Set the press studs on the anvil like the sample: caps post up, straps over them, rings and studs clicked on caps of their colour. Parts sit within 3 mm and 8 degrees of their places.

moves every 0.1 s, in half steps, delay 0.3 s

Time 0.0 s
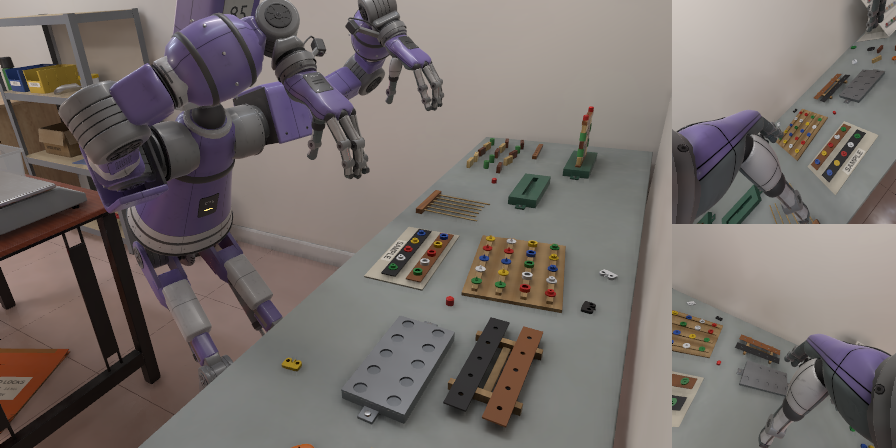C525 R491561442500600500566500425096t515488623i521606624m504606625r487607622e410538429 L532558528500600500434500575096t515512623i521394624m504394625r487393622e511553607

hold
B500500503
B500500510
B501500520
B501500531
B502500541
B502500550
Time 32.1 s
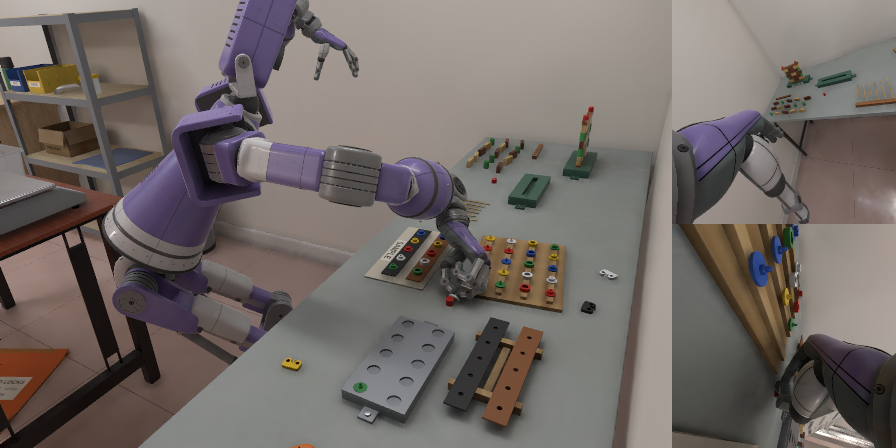C525 R542632446449563441576500435000t517540607i519553608m506544574r490540566e497570446 L492558639500600500401500487096t515512623i521394624m504394625r487393622e415553666

R497480497502498501500m500500497r500501498
R489464488504496498500r500501498
R479454475508492496500
R463460454514486493500
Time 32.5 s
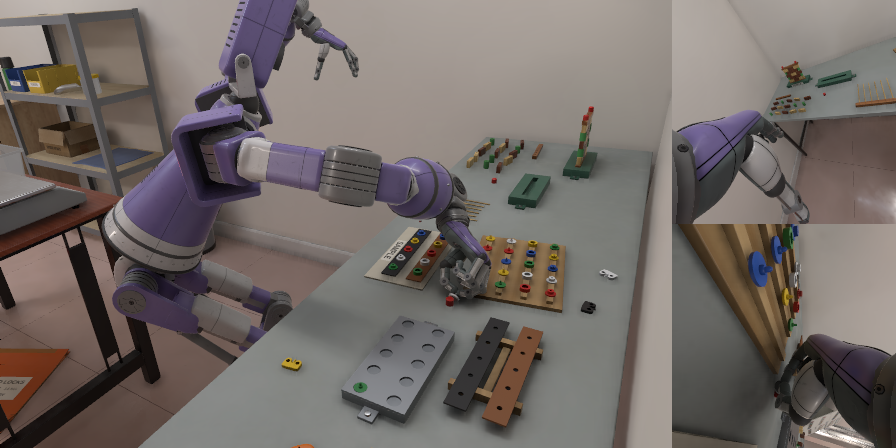C525 R542631446449563441576500435000t518539607i519552608m506544570r490540562e496569445 L492558639500600500401500487096t515512623i521394624m504394625r487393622e415553666

R446474434519480493500e390492410
R437486426523476491500
R437492426525474489500
R437498429526472488500
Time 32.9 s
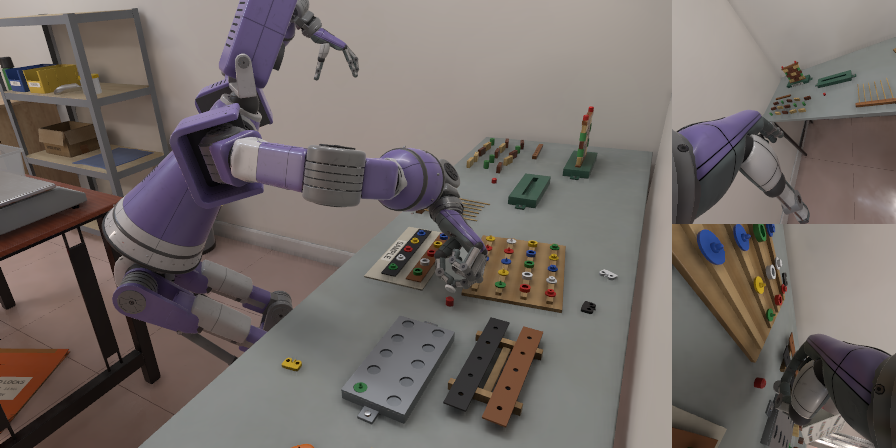C525 R537623440456569442581502441000t518539607i519552608m506544568r490541561e481566432 L492558639500600500401500487096t515512623i521394624m504394625r487393622e415553667

R438498427527472489500
R439498426526474491500e335564476
R439498426525474489500
R438498425525474489500
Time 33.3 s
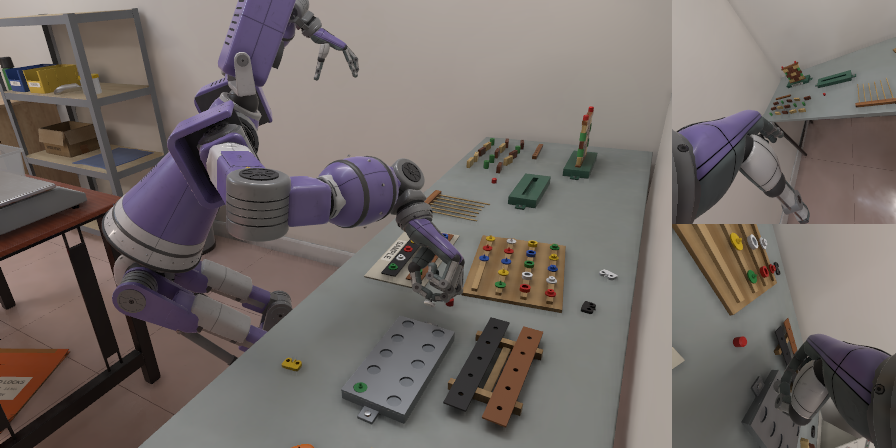C525 R525622425473581449591504458000t518539607i519552608m506544568r490541561e449573418 L492558639500600500401500487096t515512623i521394624m504394625r487393622e415553667

R438498425522476490500
R441504430519480490500e403540529
R451508441515484492500
R462510452511490496500
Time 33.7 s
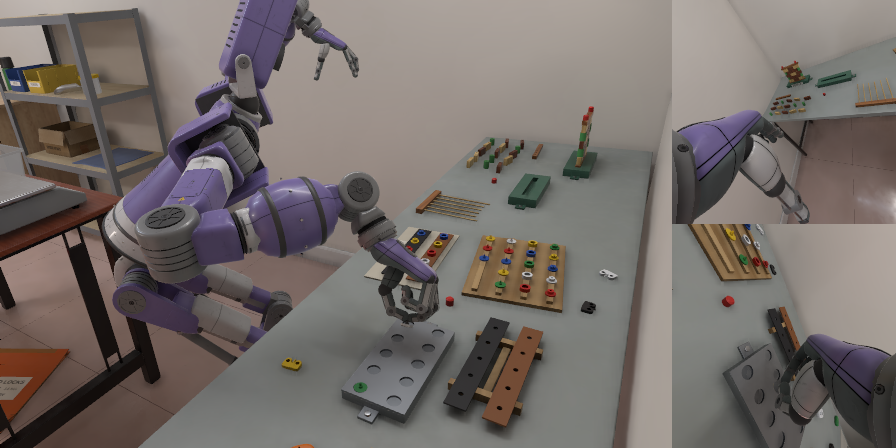C525 R513622411488591461597503477000t518539607i519552608m506544568r490541561e420585420 L492558639500600500401500487096t515512623i521394624m504394625r487393622e415553666

R470510462506494499500
R479510475
R487508484
R494504492500500500500
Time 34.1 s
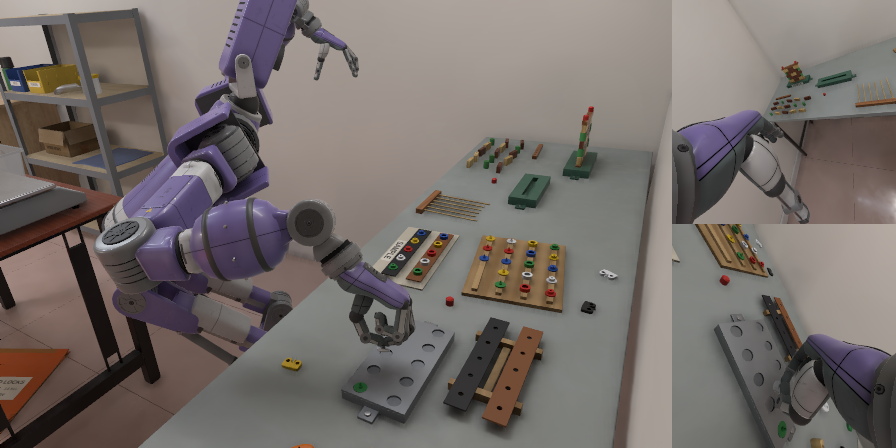C525 R504624400496595469599500487000t518539607i519552608m506544568r490541561e409589424 L492558639500600500401500487096t515512623i521394624m504394625r487393622e415553666

R498502496
hold
hold
hold
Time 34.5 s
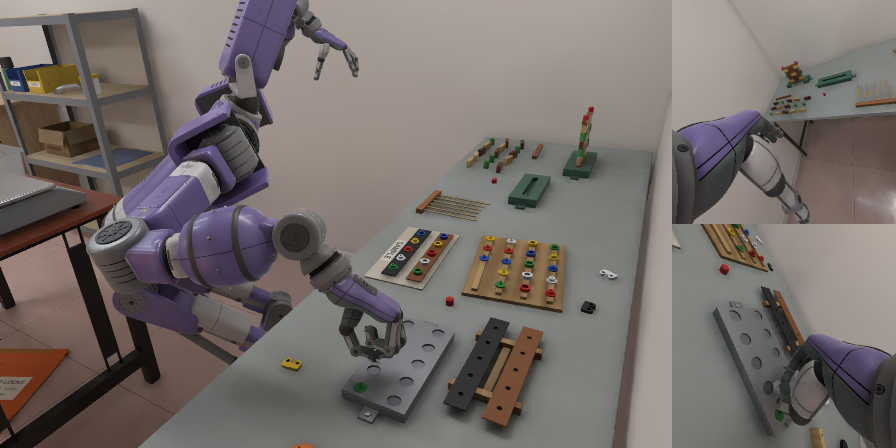C525 R502625396496595469599500488000t518539607i519552608m506544568r490541561e407589425 L492558639500600500401500487096t515512623i521394624m504394625r487393622e415553666

R500504500
R500508500
R499514502
R500518503t500503499
R500516503e500510503
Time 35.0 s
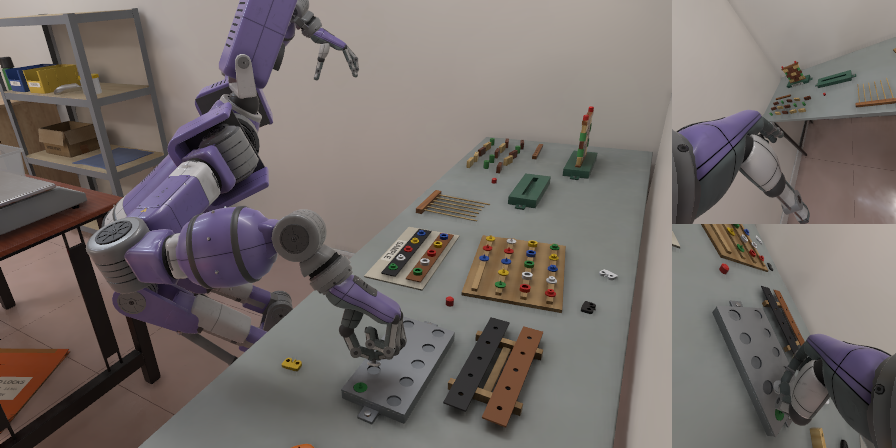C525 R502625396496595469599500488000t518539607i519552608m506544568r490541561e407589425 L492558639500600500401500487096t515512623i521394624m504394625r487393622e415553666

R502512504
R501508506
R501504506
R500502503506500499500
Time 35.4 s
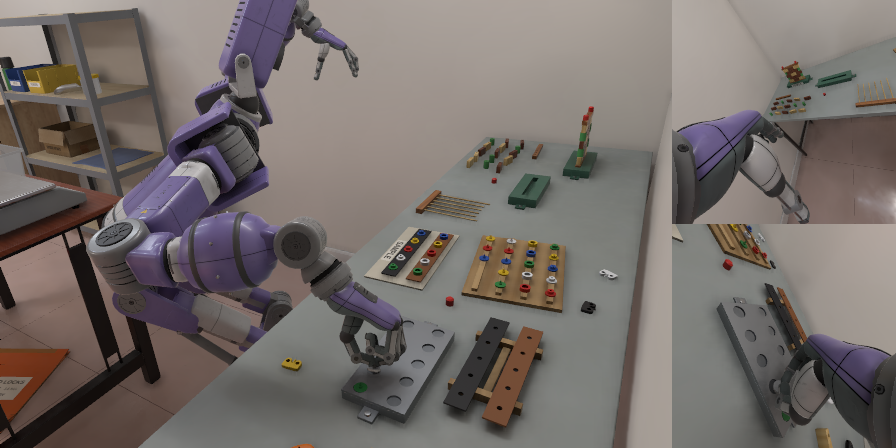C525 R502629397496595469599500488000t518539607i519552608m506544568r490541561e407590425 L492558639500600500401500487096t515512623i521394624m504394625r487393622e415553666

R500502503513500497500
R500504500518500497500
R500504497521500497500t500502499
Rt500501500i500499500e500490497
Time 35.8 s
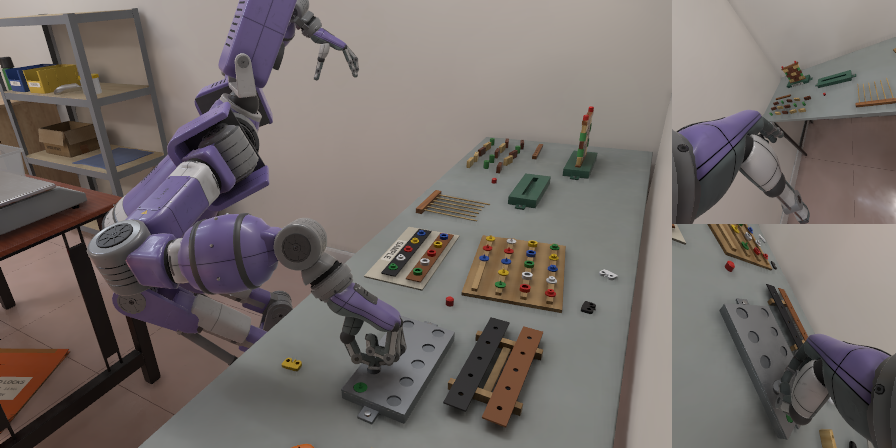C525 R502629398496596472599500488000t517539607i519552608m506544568r490541561e407590425 L492558639500600500401500487096t515512623i521394624m504394625r487393622e415553667

R500502497506500499500t500499500i500501500
R500502500t500498500
Rt500497500i499503500
Rt500497500
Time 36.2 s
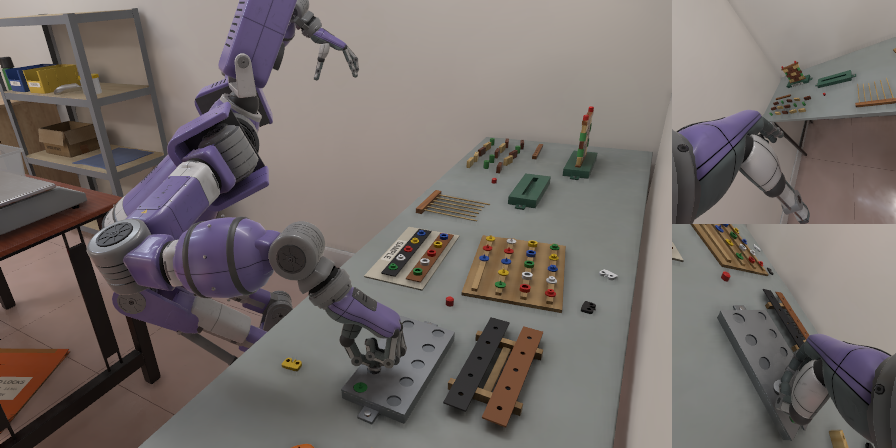C525 R502630398498598482599500488000t517539607i519552608m506544568r490541561e407589425 L492558639500600500401500487096t515512623i521394624m504394625r487393622e415553666

Rt500494500i499507500m500500501r500500501
Ri499508500m500500502r500499503
Rt500497500m500499503r500499504
Rm500499503
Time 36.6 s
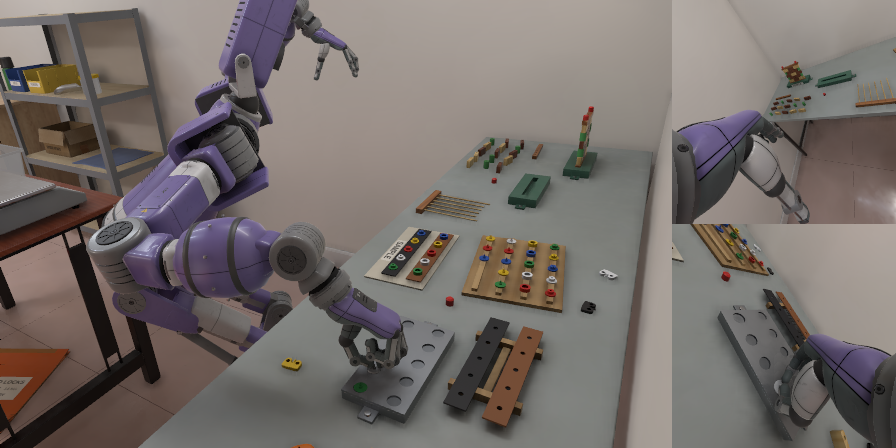C525 R502630398498598483599500488000t517536607i519554608m506544568r490541561e407589425 L492558639500600500401500487096t515512623i521394624m504394625r487393622e415553666

Rm500500502r500500502
Rm500500502
Rr500500501
Rm500501502
hold
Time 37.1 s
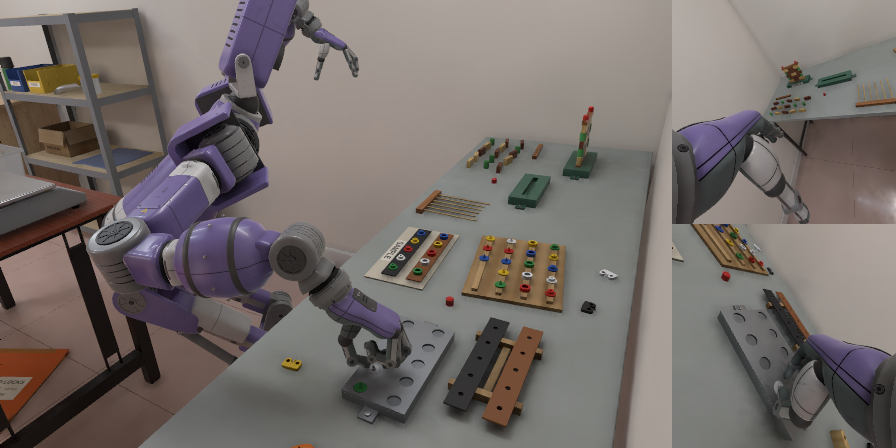C525 R502630398498598482599500488005t517532607i518562608m506543573r490540566e407589425 L492558639500600500401500487096t515512623i521394624m504394625r487393622e415553666

R500498500
R500490500
R502480504502500501500
R514470517
R527466536503500500500
R546472557e536490485
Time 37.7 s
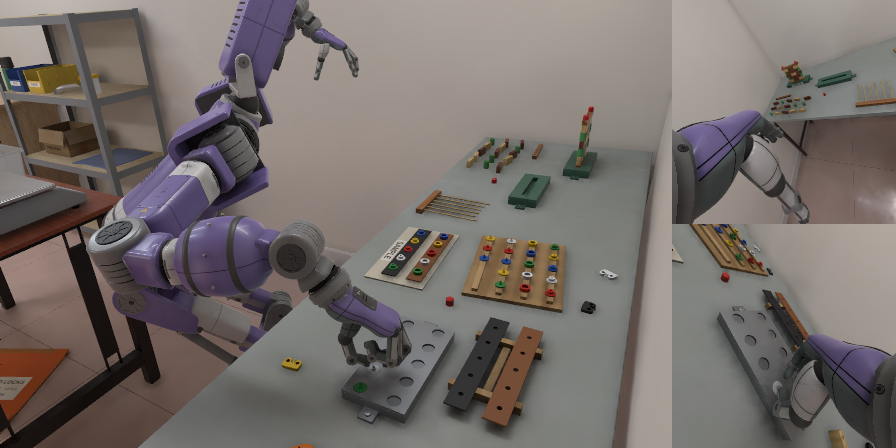C525 R502628398498598483599500488006t517532607i518562608m506544574r490540566e407589424 L492558639500600500401500487096t515512623i521394624m504394625r487393622e415553666

R556486573503500500500e545490483
R566494584506500499500e558486481
R569498589506500499500e568482481
R571498593506500499500e572478482
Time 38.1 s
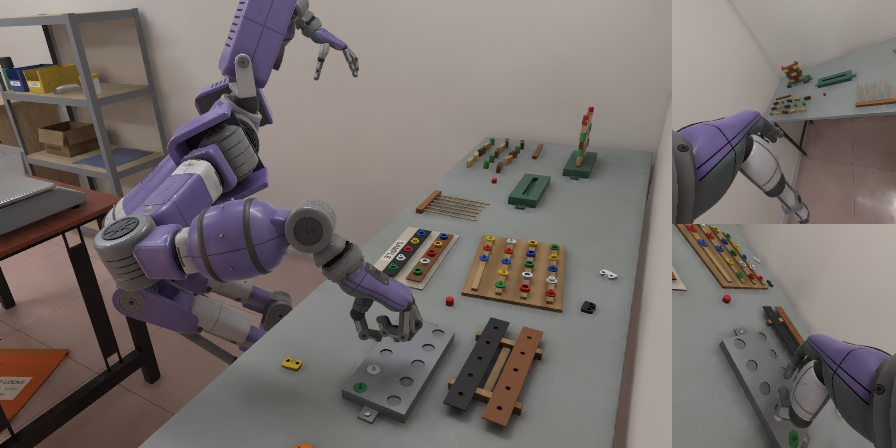C525 R510623409498599484599500488006t517532607i518562608m506544574r490540566e414586422 L492558639500600500401500487096t515512623i521394624m504394625r487393622e415553666

R571498593506500499500e582474486
R567500588507500498500
R569498589507498498500
R571498590507498498500
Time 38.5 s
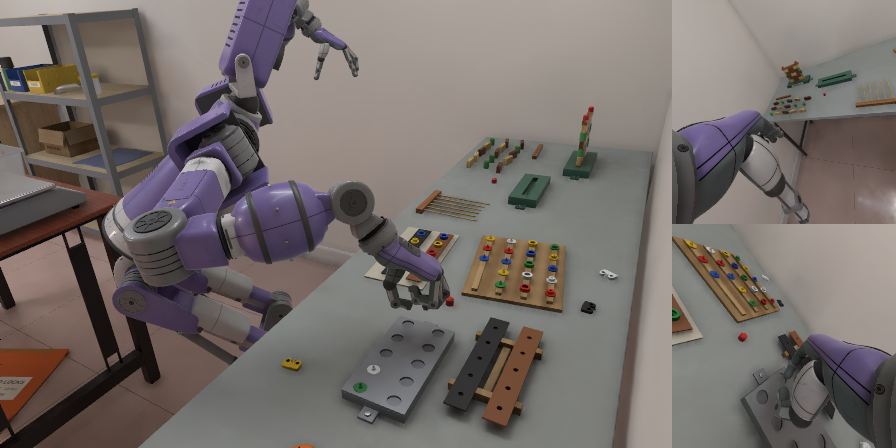C525 R524622427498599488599501487006t517532607i518562608m506544574r490540566e429582418 L492558639500600500401500487096t515512623i521394624m504394625r487393622e415553666

R569500589506500499500
R569500589506500499500
R569498589507500498500
R569498592e601464529
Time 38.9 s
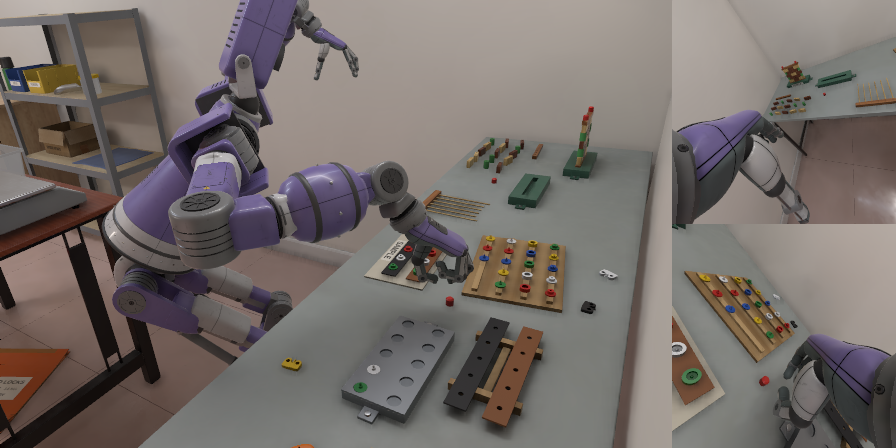C525 R537622444499600492599500488006t517532607i518562608m506544574r490540566e442576417 L492558639500600500401500487096t515512623i521394624m504394625r487393622e415553666

R569498589504500498500e596464538
R564500585504500498500e589470546
R563502581506500499500e584478546
R556504573504500498500e572482547
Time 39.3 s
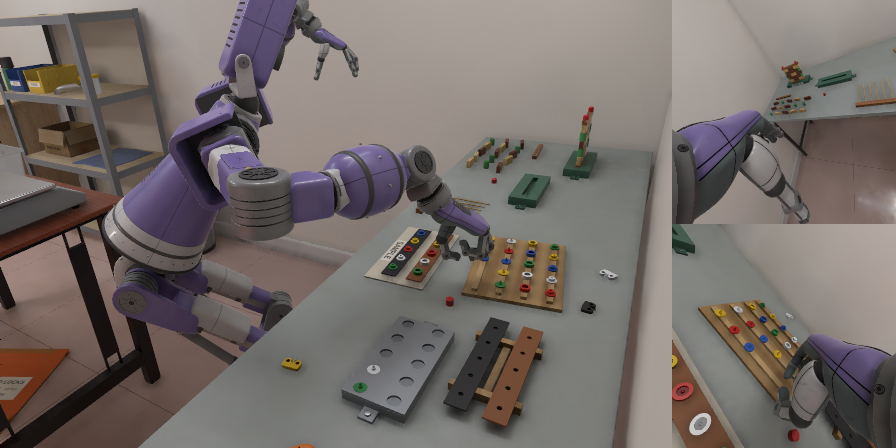C525 R551622462499600496599500488006t517532607i518562608m506544574r490540566e463569422 L492558639500600500401500487096t515512623i521394624m504394625r487393622e415553666

R547504560504500498500e558484543
R537510549e547494534
R530510538e537498531
R521510525501500498500
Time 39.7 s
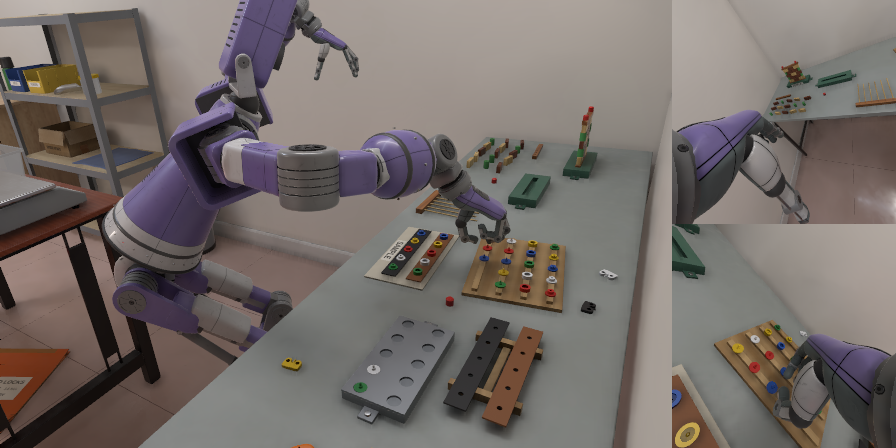C525 R564623479499600499599501488006t517532607i518562608m506544574r490540566e483563434 L492558639500600500401500487096t515512623i521394624m504394625r487393622e415553666

R513506516
R506504508
hold
R500500500
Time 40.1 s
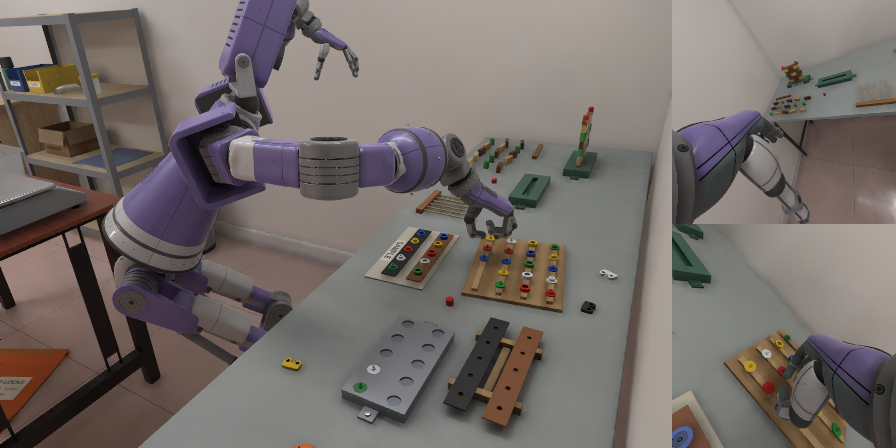C525 R569625486500600500599500488006t517532607i518562608m506544574r490540566e489563439 L492558639500600500401500487096t515512623i521394624m504394625r487393622e415553666

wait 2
R500506503
R501514506
R499520507
R501522506
